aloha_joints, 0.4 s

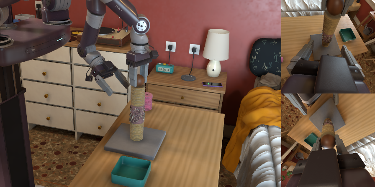R joints -29 54 15 63 0 48 -130, 514 61 282, 1 0 -100, 35 94 0, 47. L joints -16 35 63 102 0 -75 0, 415 87 221, 79 -23 -57, -28 -96 1, 94. Torso joints 917. Base. Camera 963 -1058 776, -33 85 -41, 92 38 4
[-0.282, 0.607, 1.101, 1.781, -0.002, -1.317, 0.005, 1.00, -0.505, 0.939, 0.262, 1.091, -0.006, 0.845, -2.272, 0.50, 0.917, 0.000, 0.000, 0.000]

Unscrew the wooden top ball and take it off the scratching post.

[-0.282, 0.607, 1.101, 1.781, -0.001, -1.317, 0.005, 1.00, -0.504, 0.934, 0.266, 1.092, -0.004, 0.841, -2.916, 0.39, 0.917, 0.000, 0.000, 0.000]
